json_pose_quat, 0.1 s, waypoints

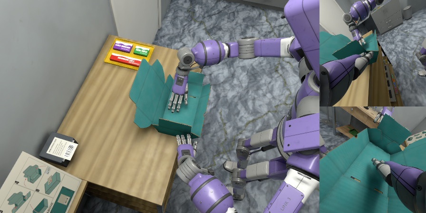R 483 -115 866, -3 -15 -99, 7 99 -15, 30, tips 55 104 75, 27 143 97, 4 154 101, -18 145 98. L 378 218 910, -1 2 -100, -33 94 2, 28, tips 55 -104 74, 29 -146 93, 5 -150 107, -17 -145 97. Base. Camera 379 554 1994, 15 -45 -88, -96 -29 -2
{"right": {"position": [0.483, -0.115, 0.866], "rotation": [0.015, -0.035, -0.996, 0.076], "gripper": 0.030, "thumb": [0.055, 0.104, 0.075], "index": [0.027, 0.143, 0.097], "middle": [0.004, 0.154, 0.101], "ring": [-0.018, 0.145, 0.098]}, "left": {"position": [0.378, 0.218, 0.910], "rotation": [0.003, 0.168, -0.986, -0.009], "gripper": 0.028, "thumb": [0.055, -0.104, 0.074], "index": [0.029, -0.146, 0.093], "middle": [0.005, -0.150, 0.107], "ring": [-0.017, -0.145, 0.097]}, "base": [0.000, 0.000, 0.000]}

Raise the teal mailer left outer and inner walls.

{"right": {"position": [0.481, -0.121, 0.854], "rotation": [0.027, -0.044, -0.992, 0.116], "gripper": 0.016, "middle": [0.004, 0.128, 0.122], "ring": [-0.017, 0.144, 0.098]}, "left": {"position": [0.398, 0.194, 0.904], "rotation": [0.005, 0.114, -0.993, -0.032], "gripper": 0.029, "index": [0.026, -0.146, 0.093], "middle": [0.005, -0.153, 0.101]}, "base": [0.000, 0.000, 0.001]}
